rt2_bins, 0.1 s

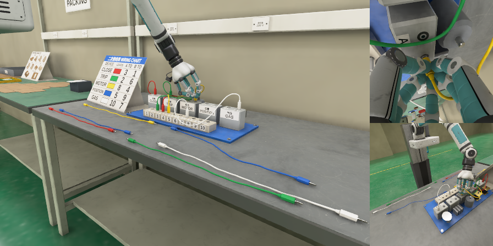R 783 -97 118, 27 -47 -84, 42 -73 54, 5, tips 0 -14 140, 10 -3 145, 5 6 145, -4 8 145, -11 0 147. Camera -80 -672 302, 77 57 -29, 59 -80 2

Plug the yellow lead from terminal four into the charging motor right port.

0 128 127 128 128 128 128 227 128 128 128 128 128 128 128 128 128 128 128 128 128 128 128
